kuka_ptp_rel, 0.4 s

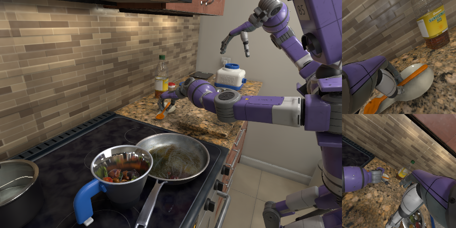R joints 154 43 -77 111 -88 105 -107, 438 -129 1258, 0 0 -100, 99 -10 0, 96, tips 15 -12 123, 21 106 124, 4 106 125, -13 107 122. L joints 104 -2 -77 45 28 -56 67, 746 -48 935, 26 -7 -96, -96 -10 -26, 8, tips 15 -36 124, 21 -61 125, 4 -59 125, -13 -56 121. Torso joints 413. Camera 240 857 1389, 42 -80 -43, -88 -48 4

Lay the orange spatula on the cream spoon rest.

R: PTP_REL {A1 0.07, A2 0.01, A3 0.04, A4 0.08, A5 0.07, A6 0.05, A7 0.08}
L: PTP_REL {A1 0.31, A2 0.36, A3 0.25, A4 0.97, A5 0.11, A6 -0.79, A7 -0.07}
L: GRIP(15.2)
L: SET_thumb({thumb_x -0.2, thumb_y 6.3, thumb_z 0.7})
L: SET_index({index_x 0.1, index_y -5.3, index_z 0.0})
L: SET_middle({middle_x -0.1, middle_y -5.2, middle_z 0.3})
L: SET_ring({ring_x -0.4, ring_y -5.7, ring_z 0.5})
